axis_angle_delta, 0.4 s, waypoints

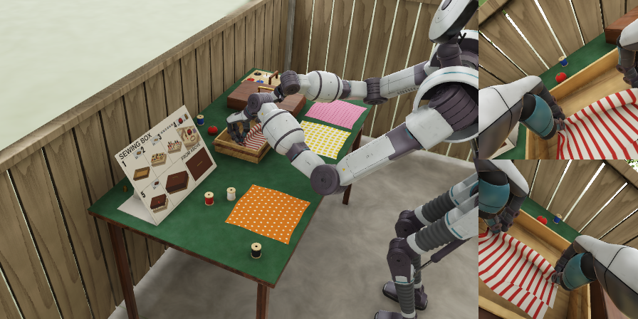R 846 -107 46, -1 -1 -100, 100 -1 -1, 0, tips 26 55 152, 30 73 153, 10 62 155. L 887 83 49, -1 -1 -100, -100 0 1, 0, tips 21 -42 152, 30 -57 153, 10 -56 152. Base. Camera 118 1625 1158, 36 -73 -58, -89 -45 1

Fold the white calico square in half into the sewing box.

right position: -0.4 0.0 2.6; rotation: 0.45 -0.71 0.54 0.3; thumb: 0.0 3.4 -1.7; index: -0.1 -1.7 -0.6; middle: -0.3 -1.4 -0.8
left position: -1.1 0.1 3.2; rotation: 0.49 -0.87 0.04 0.5; thumb: 0.5 -3.5 -1.4; index: -0.1 2.1 -1.1; middle: -0.3 0.6 -0.5
base: 0.0 0.0 0.0
